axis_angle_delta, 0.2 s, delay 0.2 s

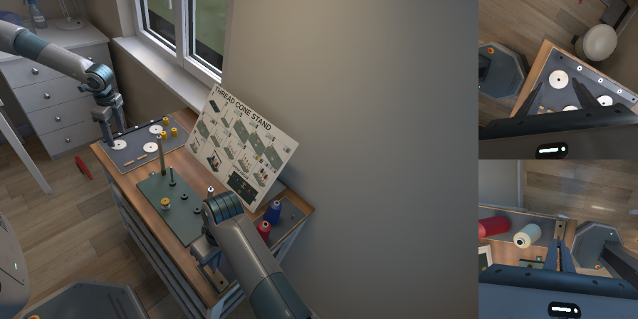R 467 -222 96, 0 0 -100, -100 -5 0, 7. L 469 426 60, 0 0 -100, 77 64 0, 71. Base. Camera 269 -418 798, 52 46 -72, 75 -64 13

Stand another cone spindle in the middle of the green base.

right position: -0.4 0.4 3.6; rotation: 0.31 -0.95 0.02 0.1; gripper: 0.0
left position: 0.0 0.0 0.0
base: 0.0 0.0 0.0
